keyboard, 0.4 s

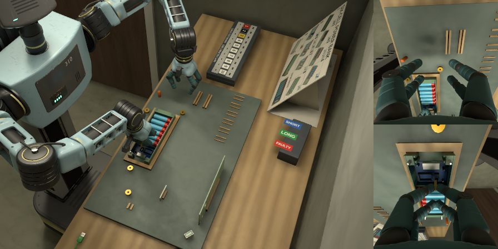R -149 1130 790, 11 95 28, -92 0 39, 0, tips 19 -8 131, 19 8 131, -19 6 130, -19 -6 130. L -10 1079 990, 0 100 0, 90 0 -43, 49, tips 19 32 131, 19 -33 131, -19 -32 131, -19 32 131. Base. Camera 1199, 0 80 60, 100 0 0

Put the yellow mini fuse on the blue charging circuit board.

R> f3 L> x1
